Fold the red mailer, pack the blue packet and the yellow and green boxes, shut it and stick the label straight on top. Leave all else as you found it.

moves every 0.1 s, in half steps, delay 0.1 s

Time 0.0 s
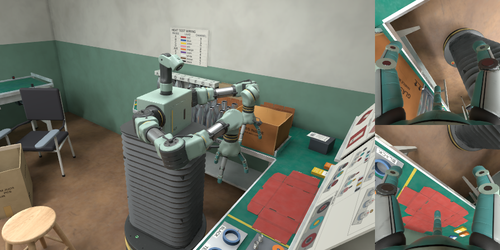C525 R545661481500600500550500587142t500418647i571541647m429541647e489616441 L581661562500600500450500413142t500582647i571459647m429459647e594613630

R498498501 L498498501
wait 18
R498492501 L498492501
R498478501e503482500 L498478501e500482497
R498460501e503464500 L498460501e500464497
R498448501e503450500 L497448500e500450497
R497448502e503452500 L496448501e500452497
R496462501e503466500 L496462501e500466497
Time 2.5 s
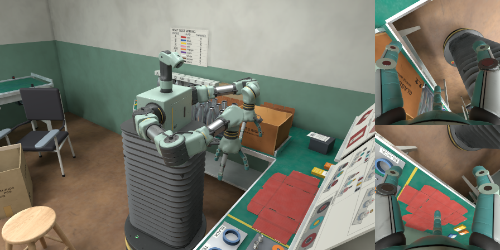C525 R545656481500600500550500587142t500418647i571541647m429541647e489611441 L581656562500600500450500413142t500582647i571459647m429459647e594608630

Re504482502 L498478501
hold
hold
hold
hold
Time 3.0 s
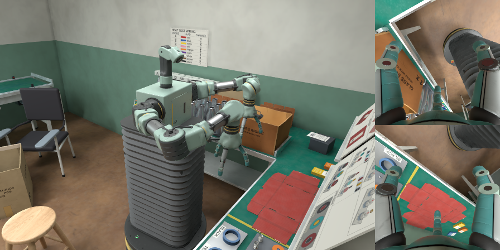C525 R545652481500600500550500587142t500418647i571541647m429541647e489607441 L581652562500600500450500413142t500582647i571459647m429459647e594604630

R535490515500474500500t500504500i497498500m503498500 L532490469498466504500t500496500i496502500m504502500
R574484528500448500500t500512500i490494500m510494500 L567486436498434507500t500488500i489506500m511506500
R606478540500426500500i490494500m510494500 L597482410496404511500t500488500i490506500m510506500
R619476543499418498500t500509499i491495499m509495499 L609482400496394511500t500490500i491505500m509506500
R622476544500414497500t500506500i491495500m509495500 L611480399493390511500t500494500i491506500m509506500
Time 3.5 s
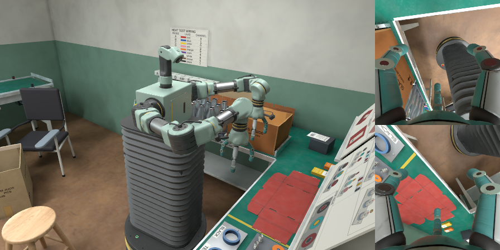C525 R556650485499600500525500597124t500430647i561535647m439535647e497604446 L591650552496600498482498402124t500570647i560465647m439465647e595604624

R619474546500414497500t500506500i490495500m510495500 L609478400492390509500t500495500i490506500m510505500
R619474546500414497500t500506500i490494500m510494500 L608476398491390507500t500495500i491505500m510505500
R612474544500418497500t500507500i490494500m510494500 L603478405491396505500t500494500i490505500m510505500
R582482532499440498500t500507500i491495500m509495500 L575484430494422502500t500492500i490506500m510506500
Rt500508500i496498500m504498500 L543490461t500492500i490506500m510506500
